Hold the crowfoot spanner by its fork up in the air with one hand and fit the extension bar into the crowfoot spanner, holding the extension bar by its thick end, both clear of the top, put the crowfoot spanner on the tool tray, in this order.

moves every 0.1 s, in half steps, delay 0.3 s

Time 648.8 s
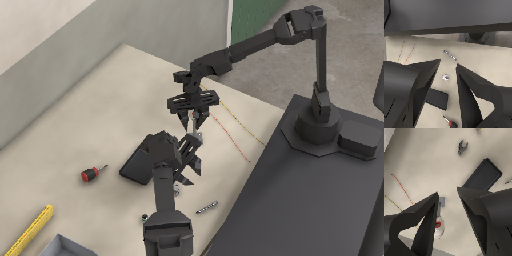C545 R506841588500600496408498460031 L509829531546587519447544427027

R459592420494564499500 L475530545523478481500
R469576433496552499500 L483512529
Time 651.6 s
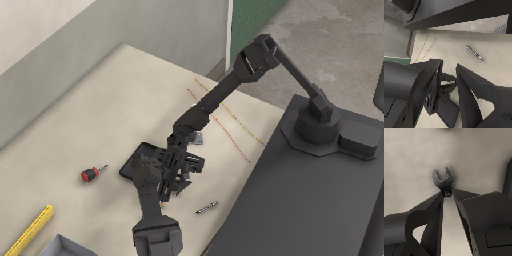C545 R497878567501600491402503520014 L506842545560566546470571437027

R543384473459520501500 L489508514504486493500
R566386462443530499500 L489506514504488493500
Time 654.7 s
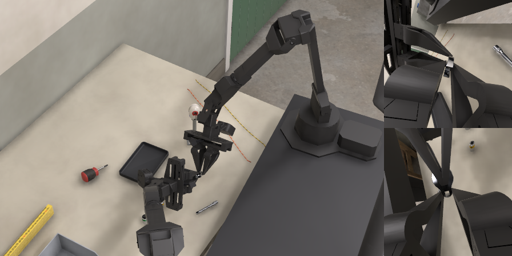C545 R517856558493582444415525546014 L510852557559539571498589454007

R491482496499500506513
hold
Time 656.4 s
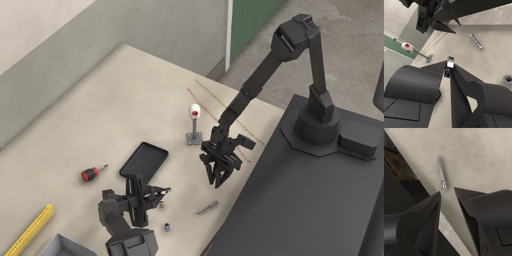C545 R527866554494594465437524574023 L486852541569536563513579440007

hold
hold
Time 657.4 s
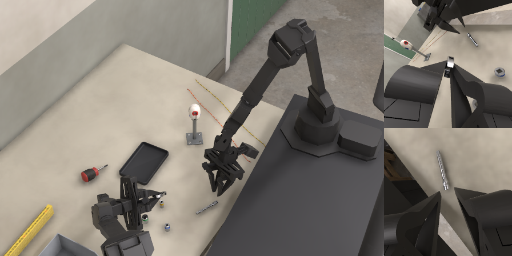C545 R528871551494594467438522575023 L483853540571535561514578439007

R489514487
hold
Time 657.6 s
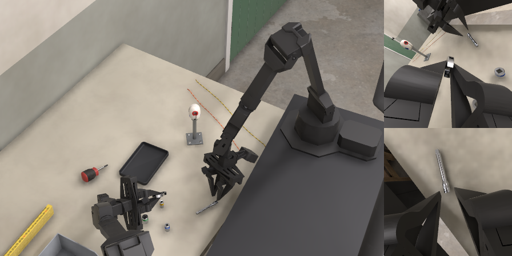C545 R528874550493594467438522575023 L483853540571535561514578439007

hold
R492502492499500504477
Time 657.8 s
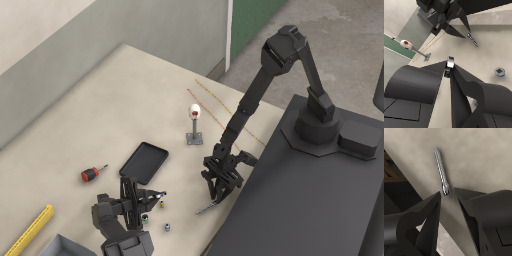C545 R527877549493594467438522575023 L483853540571535561514578439007

hold
hold
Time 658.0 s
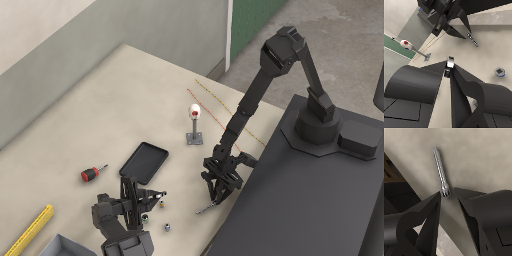C545 R527877549493594467438522575023 L483853540571535561514578439007

hold
R493494494 L499462512
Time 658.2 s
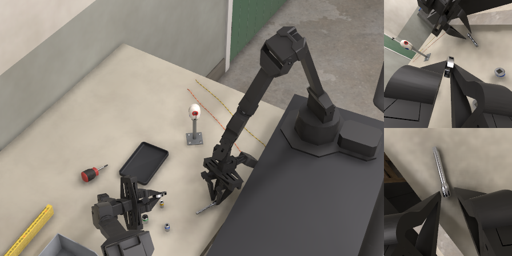C545 R527878548493594467438522575011 L483853540571535561514578439007

R489470493499498504500 L501470513506500501500
R483444494499494506500 L503480515
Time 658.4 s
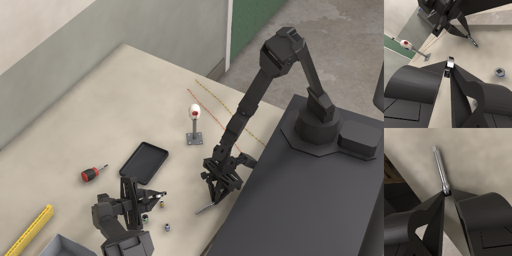C545 R527878548492594467438522576011 L483853540571535561514578439007

R477422494504482511500 L504482517504500501500
R466408494508466518500 L504486519
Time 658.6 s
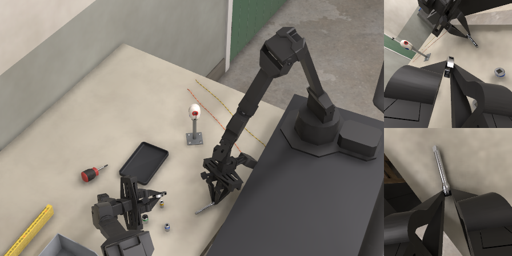C545 R527878548492594467438522576011 L483853540571535561514578439007

R457412500515448522500 L503486521
R454420504525434524500 L503484521503500503500
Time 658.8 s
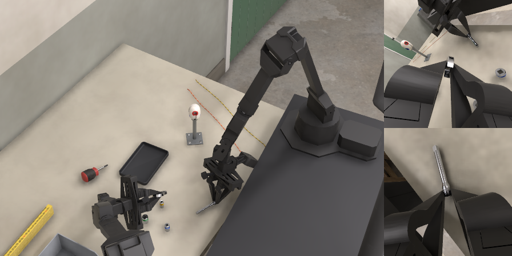C545 R528877548495594468438522575011 L484852540571535561514578439007

R446428512531426526500 L503482521
R440432519537422527500 L503482521
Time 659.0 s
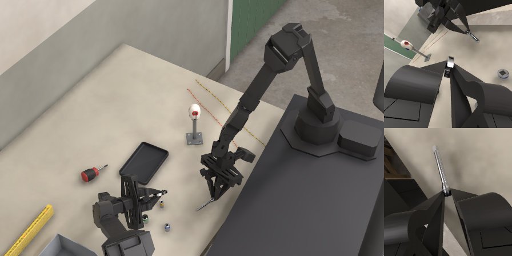C545 R526871549495595470431518570011 L484853541571535561514578439007

R434442528541422526500 L504482519
R428450534548424524500 L504484519
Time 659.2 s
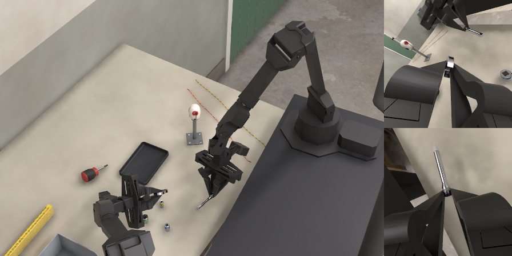C545 R524868550496597476419511557011 L484853542571535561514578439007

R421446537552426525500 L504484519
R415442537554430525500 L504484519
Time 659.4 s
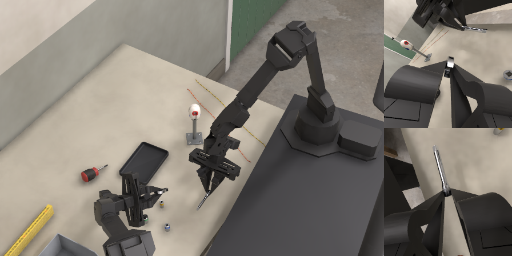C545 R521865552495599485408502540011 L484853543571536561514578439007

R407436538558432526500 L504482517
R399426538560436526500 L502482517
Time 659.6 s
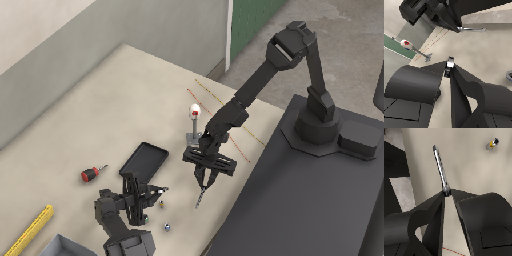C545 R516862555491600496402492520011 L485853544570536561514578439007

R395414537563442527500 L502482517
R398404533563448529500 L503482515
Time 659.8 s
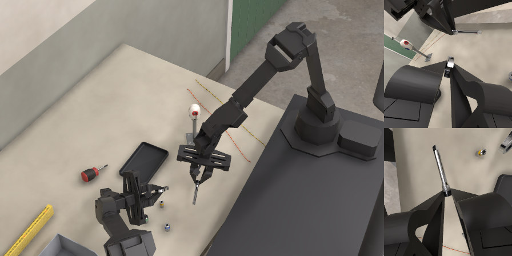C545 R510858558485599508401485499011 L485853544570536561514578439007

R406402525559456528500 L503482515503500503500
R417410513551464526500
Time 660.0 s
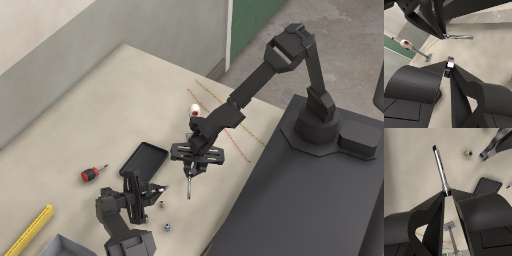C545 R503854561476595520404480479011 L485853545570536561514578439007

R436432499538476521500
R455456491527484517500
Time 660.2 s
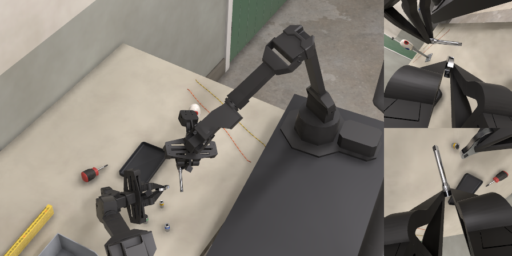C545 R495847564466589532410479463011 L485853546570536561514578439007

hold
R484484490
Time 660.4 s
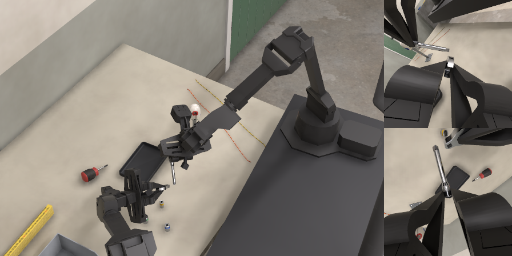C545 R488840565456580541416479450011 L486853546570536561513578439007

R489486493
hold
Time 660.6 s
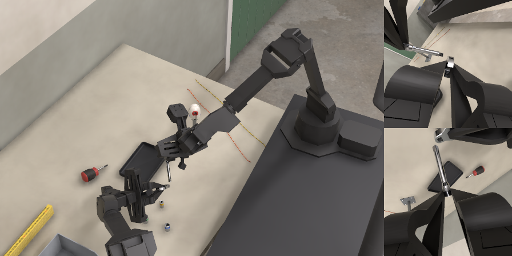C545 R486839565453577543418480447011 L486853546570536561513578439007

R493486496501500504500 L500478510506498501500
R491486502502502500500 L498456516509492504500
